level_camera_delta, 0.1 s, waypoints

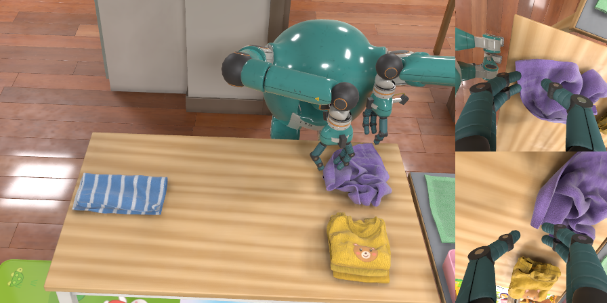R 303 1104 1142, -1 100 0, 96 1 28, 34, tips 0 -26 145, 12 25 147, -12 25 147. L 460 1131 1301, 0 100 -6, 19 -6 -98, 32, tips 0 25 145, 12 -24 146, -12 -24 146. Base. Camera 1993, 1 68 73, 100 -2 0

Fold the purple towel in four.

R509517505500522500501t500500501i500501500m500500500 L500515512500500500501t500500500i500500500m500500500 B500500500
